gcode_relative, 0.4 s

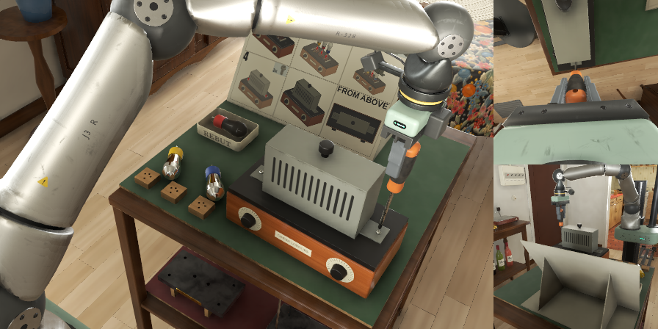R 560 -300 269, 0 0 -100, 99 -11 0, 31. Camera -85 -407 794, 64 38 -67, 54 -84 3

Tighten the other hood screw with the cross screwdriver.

G91 G1 X-1.2 Y-0.8 Z-0.5 A0.0 B0.0 C49.7 S21.8
